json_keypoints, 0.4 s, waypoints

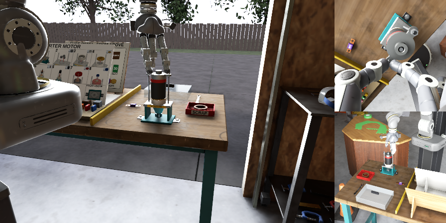R 497 -27 209, 0 0 -100, -61 -80 0, 0, tips 0 -14 174, 30 108 170, 0 9 175, -30 110 169. Base. Camera -167 -529 329, 79 50 -34, 54 -84 1
{"arm": {"points": [496.5, -27.1, 329.1, 502.8, -19.4, 209.1, 490.7, -35.4, 209.1], "thumb": [0.0, -13.9, 173.9], "index": [30.3, 107.5, 169.8], "middle": [0.0, 8.8, 174.7], "ring": [-30.3, 109.6, 169.1]}, "base": [0.0, 0.0, 0.000]}

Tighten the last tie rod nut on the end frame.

{"arm": {"points": [495.5, -26.2, 326.2, 507.6, -20.6, 206.2, 483.7, -32.5, 206.2], "thumb": [0.0, -18.0, 175.4], "index": [30.3, 119.8, 161.2], "middle": [0.0, 14.8, 177.0], "ring": [-30.3, 120.4, 160.3]}}
